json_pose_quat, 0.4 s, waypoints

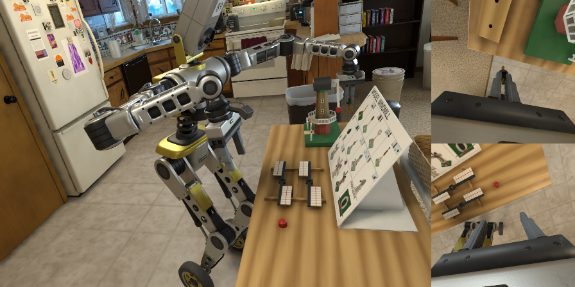R 424 -299 231, 15 9 -98, 21 -98 -5, 70. L 467 528 109, 0 1 -100, -91 -42 0, 9. Base. Camera 866 -851 624, -61 67 -43, 78 61 -16
{"right": {"position": [0.424, -0.299, 0.231], "rotation": [0.036, -0.991, -0.105, -0.080], "gripper": 0.070}, "left": {"position": [0.467, 0.528, 0.109], "rotation": [0.002, -0.843, 0.538, 0.003], "gripper": 0.009}, "base": [0.000, 0.000, 0.000]}

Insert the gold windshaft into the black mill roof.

{"right": {"position": [0.424, -0.297, 0.231], "rotation": [0.035, -0.991, -0.105, -0.081]}, "left": {"position": [0.467, 0.529, 0.109], "rotation": [0.002, -0.845, 0.534, 0.003], "gripper": 0.000}, "base": [-0.047, -0.005, 0.212]}
